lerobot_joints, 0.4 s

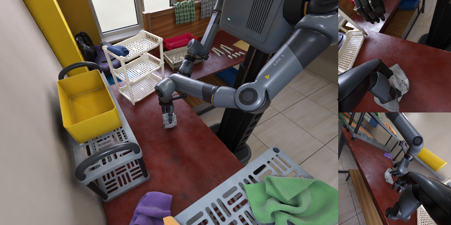R joints -55 47 -23 117 -35 6 45, 227 -219 101, 21 14 -97, 80 54 25, 52, tips 17 13 123, 27 81 125, 6 81 124, -16 81 121. L joints 38 11 -74 77 47 -71 -42, 416 -59 49, 18 42 -89, 36 81 46, 8, tips 16 -28 124, 24 -52 125, 6 -52 126, -13 -48 122. Torso joints 801. Base. Camera 666 444 743, -29 -59 -75, -88 47 -3
{"right_j1.pos": -55.2, "right_j2.pos": 47.1, "right_j3.pos": -23.1, "right_j4.pos": 117.3, "right_j5.pos": -35.1, "right_j6.pos": 6.0, "right_j7.pos": 45.4, "right_grip.pos": 54, "right_thumb_x.pos": 16.8, "right_thumb_y.pos": 12.5, "right_thumb_z.pos": 123.5, "right_index_x.pos": 26.7, "right_index_y.pos": 81.3, "right_index_z.pos": 124.6, "right_middle_x.pos": 5.6, "right_middle_y.pos": 81.4, "right_middle_z.pos": 124.3, "right_ring_x.pos": -15.6, "right_ring_y.pos": 81.1, "right_ring_z.pos": 121.4, "left_j1.pos": 38.3, "left_j2.pos": 10.6, "left_j3.pos": -74.3, "left_j4.pos": 77.0, "left_j5.pos": 47.1, "left_j6.pos": -70.8, "left_j7.pos": -42.4, "left_grip.pos": 8, "left_thumb_x.pos": 16.2, "left_thumb_y.pos": -27.7, "left_thumb_z.pos": 124.0, "left_index_x.pos": 23.9, "left_index_y.pos": -51.9, "left_index_z.pos": 125.1, "left_middle_x.pos": 5.6, "left_middle_y.pos": -52.5, "left_middle_z.pos": 125.6, "left_ring_x.pos": -12.6, "left_ring_y.pos": -48.1, "left_ring_z.pos": 121.7, "t1.pos": 800.9, "forward.pos": 0.0, "left.pos": 0.0, "turn_left.pos": 0.0}

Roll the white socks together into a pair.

{"right_j1.pos": -55.3, "right_j2.pos": 47.1, "right_j3.pos": -23.1, "right_j4.pos": 117.4, "right_j5.pos": -35.0, "right_j6.pos": 6.0, "right_j7.pos": 45.4, "right_grip.pos": 55, "right_thumb_x.pos": 16.9, "right_thumb_y.pos": 12.6, "right_thumb_z.pos": 123.5, "right_index_x.pos": 27.2, "right_index_y.pos": 81.6, "right_index_z.pos": 124.1, "right_middle_x.pos": 5.6, "right_middle_y.pos": 80.5, "right_middle_z.pos": 124.3, "right_ring_x.pos": -16.0, "right_ring_y.pos": 81.2, "right_ring_z.pos": 121.4, "left_j1.pos": 43.1, "left_j2.pos": -0.6, "left_j3.pos": -83.9, "left_j4.pos": 65.4, "left_j5.pos": 40.2, "left_j6.pos": -78.0, "left_j7.pos": -34.3, "left_grip.pos": 0, "left_thumb_x.pos": 18.3, "left_thumb_y.pos": -48.0, "left_thumb_z.pos": 118.0, "left_index_x.pos": 23.0, "left_index_y.pos": -41.5, "left_index_z.pos": 120.9, "left_middle_x.pos": 5.6, "left_middle_y.pos": -45.6, "left_middle_z.pos": 122.1, "left_ring_x.pos": -12.7, "left_ring_y.pos": -48.0, "left_ring_z.pos": 121.3, "t1.pos": 800.5, "forward.pos": 0.0, "left.pos": 0.0, "turn_left.pos": 0.0}
